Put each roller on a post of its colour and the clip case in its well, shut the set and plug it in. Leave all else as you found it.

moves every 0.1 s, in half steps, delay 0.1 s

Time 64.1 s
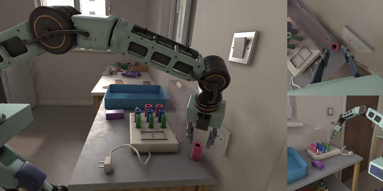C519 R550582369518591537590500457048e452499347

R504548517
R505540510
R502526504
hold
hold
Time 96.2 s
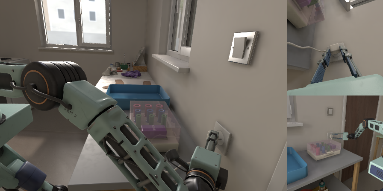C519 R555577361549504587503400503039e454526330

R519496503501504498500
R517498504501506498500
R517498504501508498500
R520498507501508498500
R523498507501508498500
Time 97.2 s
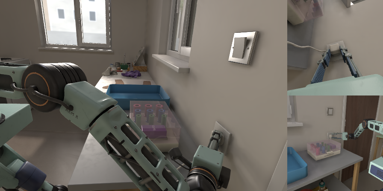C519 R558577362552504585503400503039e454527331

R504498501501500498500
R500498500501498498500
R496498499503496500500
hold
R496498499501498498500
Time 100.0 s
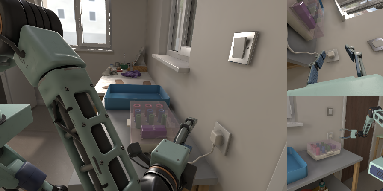C519 R532565350551504586502400503080e446501326

done
